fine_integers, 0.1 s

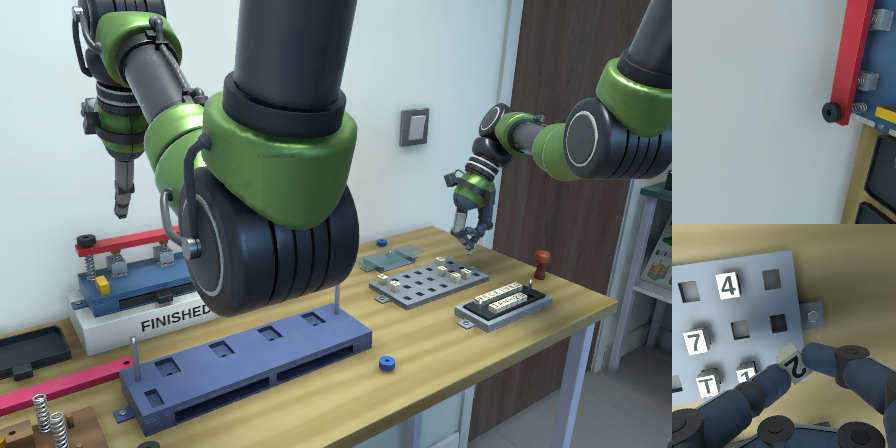R 518 -421 78, 7 -14 -99, -5 -99 14, 0, tips 0 -5 144, 12 18 147, -12 -22 98. L 637 221 302, 83 0 -55, -55 0 -83, 126, tips 0 75 145, 12 -74 147, -12 -74 147. Base. Camera -135 384 471, 77 -55 -34, -58 -82 2
51790,-42066,7751,29954,-732,1116,0,0,-466,14361,1151,1839,14680,-1152,-2159,9788,63662,22059,30233,-16223,16262,-8706,12610,0,7519,14542,1152,-7408,14653,-1151,-7408,14653,0,0,0

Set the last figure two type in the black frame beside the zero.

49412,-42106,7661,28609,5249,1708,0,0,27,14140,1151,942,14382,-1151,-2179,9821,63630,22061,30255,-16223,16258,-8715,12610,0,7519,14543,1151,-7410,14652,-1152,-7410,14652,-2,-1,4
